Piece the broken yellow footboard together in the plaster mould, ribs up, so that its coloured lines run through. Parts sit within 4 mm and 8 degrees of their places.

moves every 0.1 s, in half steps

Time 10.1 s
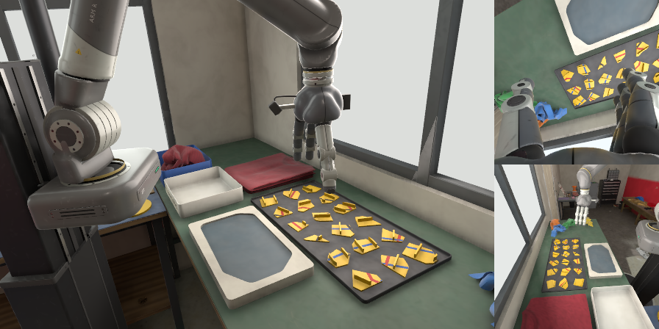C521 R535563408500600500499500600152t500408676i530590678m500590678r470590678e449444409

hold
Ri500503499r500503499
Ri500513494r500513494
Ri500521490r500521490
Ri500528482r500528482
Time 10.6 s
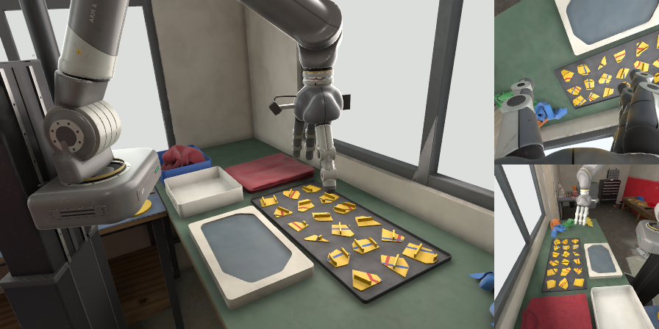C521 R535563408500600500499500600152t500408676i530606671m500590678r470606671e449444409

Ri500521485r500521485
Ri500512490r500512490
hold
Ri500508494r500508494
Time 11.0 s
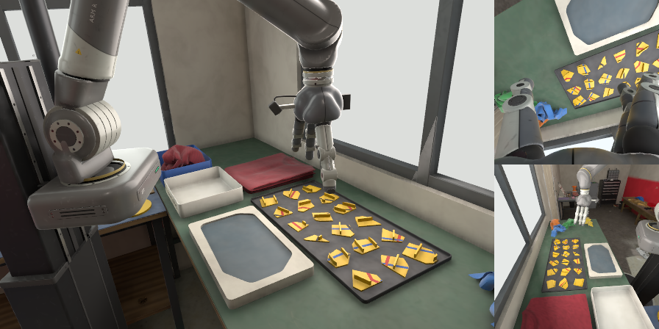C521 R535563408500600500499500600152t500407676i530618663m500590678r470618663e449444409

Rt500501500i500507494m500499500r500507494
R500496500t500509500m500491500
R500490500t500512500m500488500
R500490500t500511500m500489500
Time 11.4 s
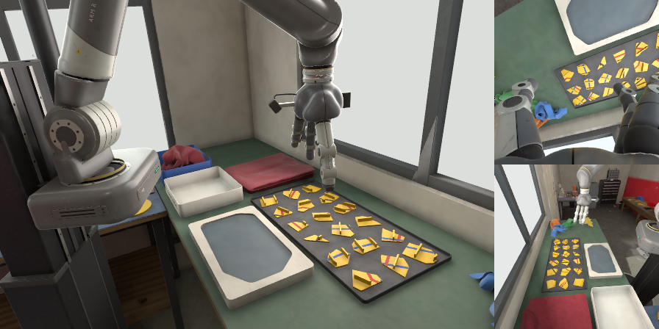C521 R535561408500600500499500600140t500416677i530624657m500580679r470624657e449443410

Rt500509499m500490499
Rt500508499m500489499
Rt500507500m500489500
Rt500507500m500488500
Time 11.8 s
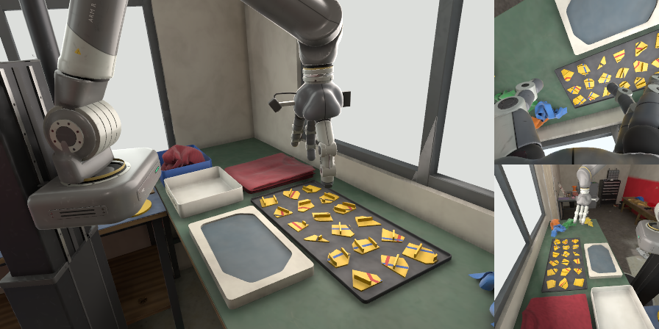C521 R535561408500600500499500600119t500425676i530624657m500568678r470624657e449443410

Rt500507500m500488500
R500492500t500507500m500488500e500492500
R500480500t500508500m500488500e500480500
R500468500t500508500m500488500e500468500
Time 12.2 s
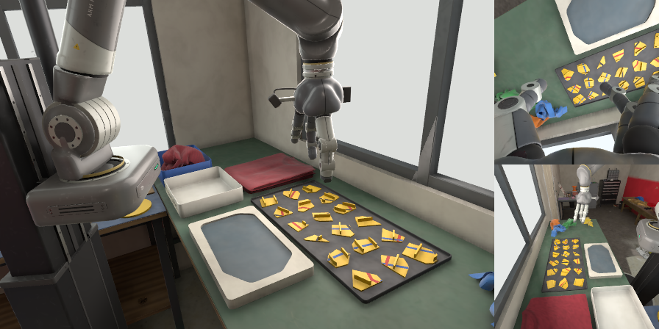C521 R535558408500600500499500600097t500433676i530624657m500553678r470624657e449441410

R500458500t500509500m500489500e498460500
R500448500t500509500m500495500e496456499
R498450500t500510500m500496500e496458499
R498458500t500510500e500460500
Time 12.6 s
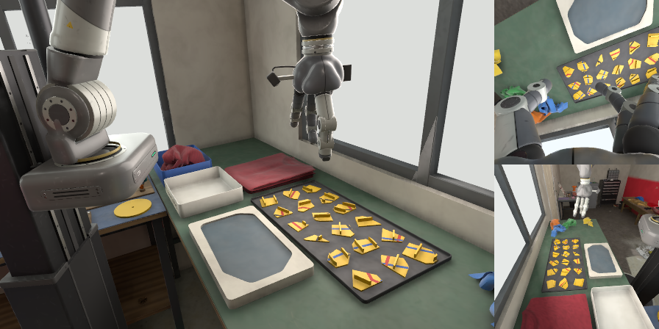C521 R534548408500600500499500600082t500441676i530624657m500546678r470624657e448432409

R500462500t500510500e502460500
R502462500t500509500e502460500
R500460500t500503499i500499500m500493499r500499500e502460500
R500456500t500509499i500496503m500482497r500496503e500458500
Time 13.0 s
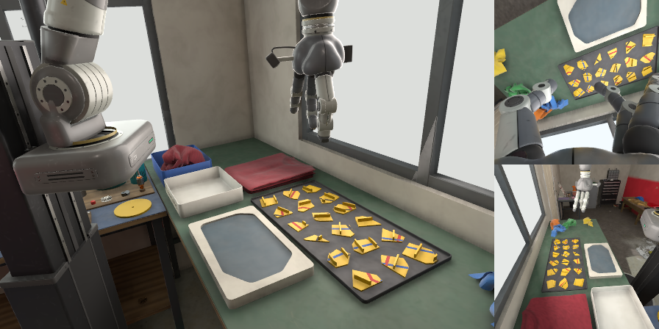C521 R535538408500600500499500600068t500451676i530623658m500542678r470623658e448423410

R500458500t500516497i500493506m500473494r500493506e500458500
R500460500t500502500i500502498m500506501r500502498e500458500
R500460500e500460500
R500462500t500493501e500460500
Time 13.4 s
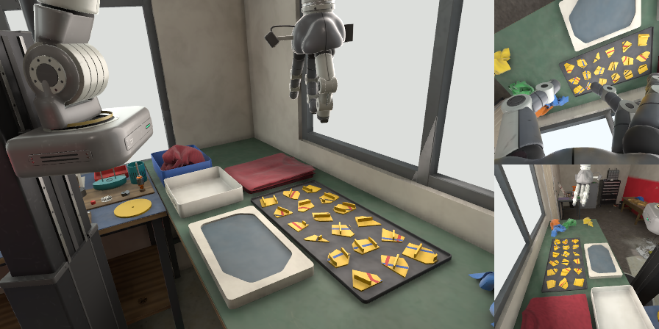C521 R535529408500600500499500600060t500456676i530623658m500540678r470623658e448414410

R500460500e500460500
R500464500e502460500
R500472500e506462501
R498486500e504476499
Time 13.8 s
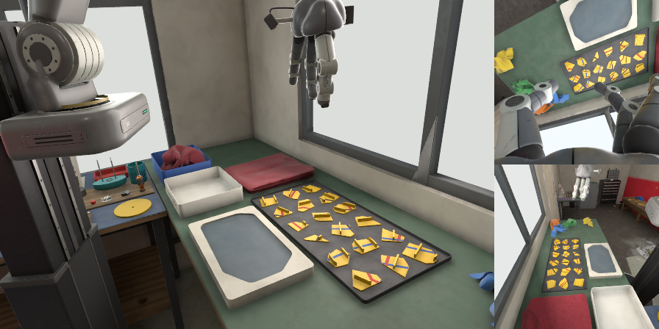C521 R535522408500600500499500600067t500454676i530625657m500544678r470625657e449405410

hold
hold
hold
hold
hold
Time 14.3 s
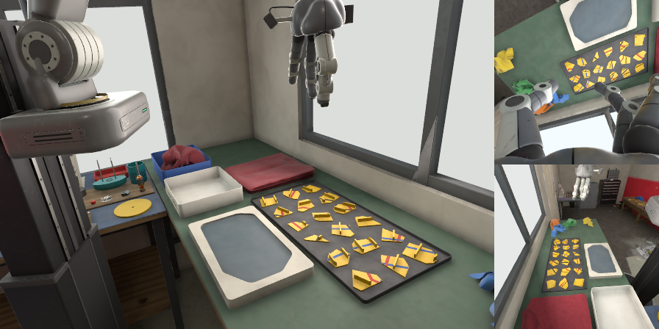C521 R534522408500600500499500600067t500454676i530625657m500544678r470625657e449404409

B503500495
B511500481
R503500496 B520499463
B527499450
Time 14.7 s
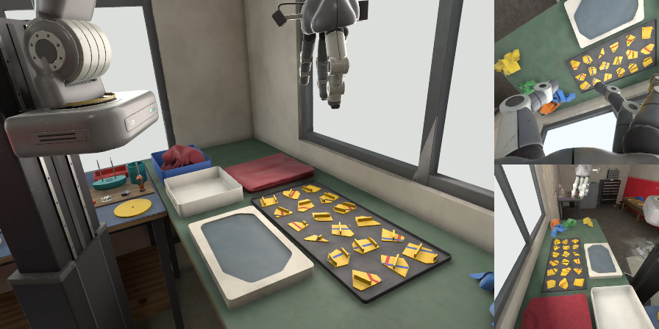C521 R539522396500600500507500600067t500454676i530625657m500544678r470625657e453404406

R505502494 B529499447
B526499453
B518499466
B508500485
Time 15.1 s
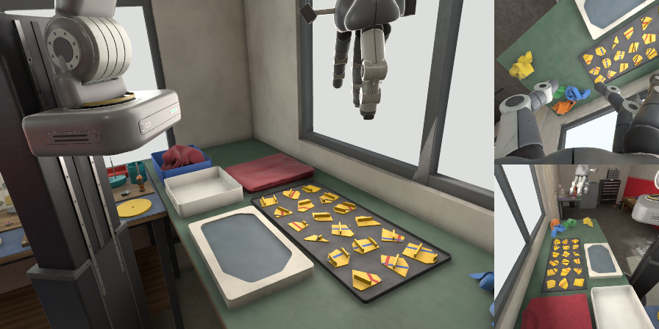C521 R547522377500600500520500598067t500454676i530625657m500544678r470625657e462404397

R496498504
hold
hold
hold
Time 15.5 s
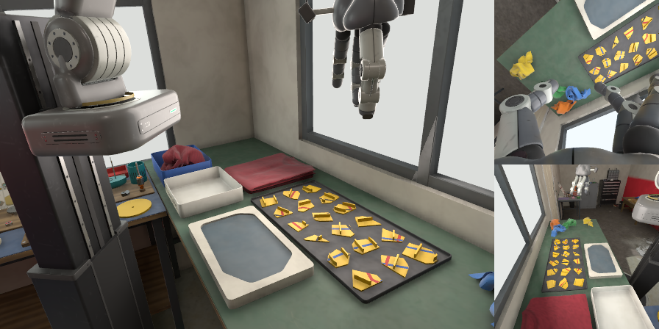C521 R546522378500600500519500598068t500454676i530625657m500544678r470625657e463404397

hold
hold
R501504512t500504500m500496500
R503510526500502500500t500512500m500488500
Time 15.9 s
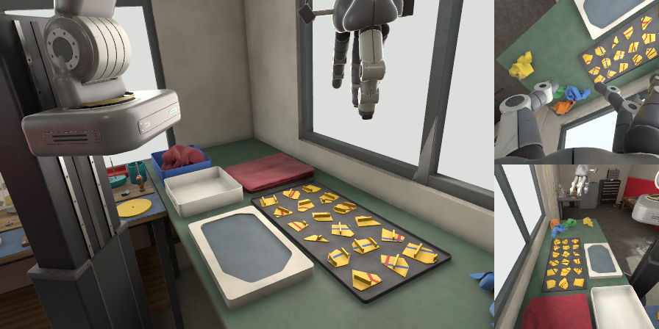C521 R547523380500600500520500598065t500455676i530625657m500543678r470625657e463404397

R508518548500514500500m500488500
R512526569500530500500t500512500m500488500
R513534591500548500500t500512500m500488500
R515540603500562500500t500512500m500488500
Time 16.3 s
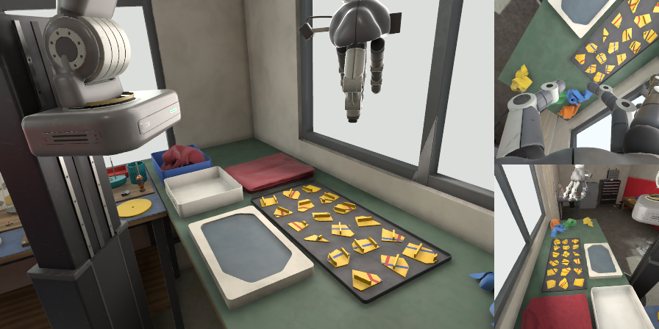C521 R549528393500600500541500591040t500467676i530625657m500530678r470625657e467405402

R517540601500568500500t500512500m500488500
R515540595500572500500t500510500m500494500
R515540593500574498500t500505500m500495500
R513544593502574498500t500501500m500497499
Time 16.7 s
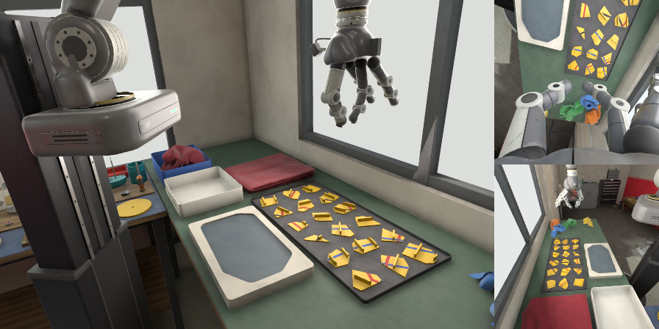C521 R553539418500600500587501550017t500479676i530625657m500519678r470625657e474409411

R515546595502576498500t500506498i500497503m500487496r500497503
R517548597500578498500t500503499i500500501m500495498r500500501
R515552599500580500500t500508497i500496504m500490496r500496504
R515556601500582498500t500499501i500501499m500506502r500501499
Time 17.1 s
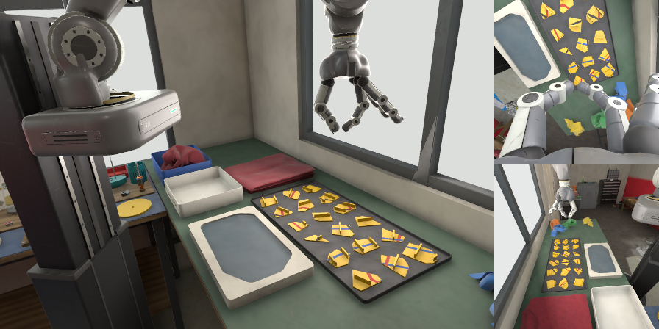C521 R556550440499600499600501490004t500483674i530623659m500510675r470623659e482416425

R515560599500584498500
R515562597502584498500
R515564595502584498500
R515568593500584498500e515564591
